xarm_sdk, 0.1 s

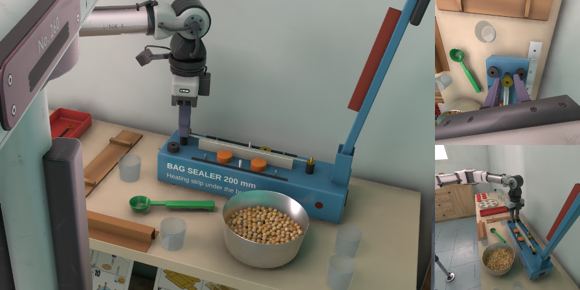R 741 -239 111, 1 0 -100, 100 2 1, 27. Base. Camera -300 -310 710, 85 0 -52, 4 -100 7
arm.set_servo_cartesian([740.7, -239.2, 111.1, 179.5, -0.2, 91.1])
arm.set_gripper_position(207)
base.move(0.0, 0.0, 0.0)

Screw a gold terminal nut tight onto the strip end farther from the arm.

arm.set_servo_cartesian([740.7, -239.2, 111.1, 179.5, -0.2, 83.5])
arm.set_gripper_position(14)
base.move(0.0, 0.1, 0.0)
